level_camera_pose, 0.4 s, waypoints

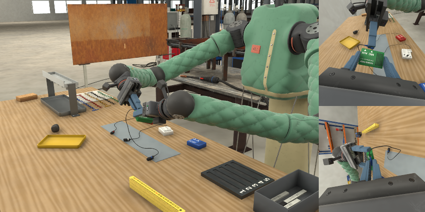R -86 351 1116, 40 49 -78, -49 83 27, 7. L -60 366 1079, -58 40 71, 82 32 48, 64. Camera 1369, -1 29 96, 100 2 0
R479588529540549422451583527007 L485591520442540571582532548064

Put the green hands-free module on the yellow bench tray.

R480589526540549422451583527000 L485591521442539572582532548054
